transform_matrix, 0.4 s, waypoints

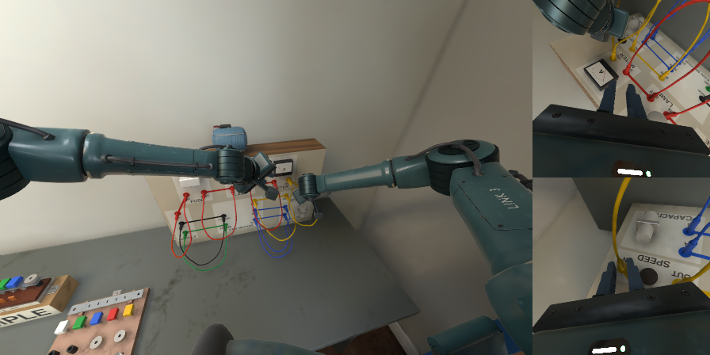R 603 -323 193, 59 -40 -71, -1 87 -49, 19. L 550 -131 342, 58 -53 -62, 0 76 -65, 19. Base. Head -14 35. Camera 115 -21 657, 79 -20 -57, -24 -97 0
right matrix: -0.810 -0.007 0.587 0.603 -0.295 0.869 -0.397 -0.323 -0.507 -0.494 -0.706 0.193; gripper: 0.019
left matrix: -0.812 -0.004 0.584 0.550 -0.382 0.760 -0.526 -0.131 -0.442 -0.650 -0.618 0.342; gripper: 0.019
base: 0.000 0.000 0.000
head: -0.244 0.612

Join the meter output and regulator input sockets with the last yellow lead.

right matrix: -0.810 -0.006 0.586 0.556 -0.295 0.868 -0.399 -0.310 -0.507 -0.496 -0.705 0.218
left matrix: -0.812 -0.003 0.584 0.543 -0.382 0.760 -0.526 -0.130 -0.442 -0.650 -0.618 0.345
base: 0.000 0.000 0.001
head: -0.246 0.611
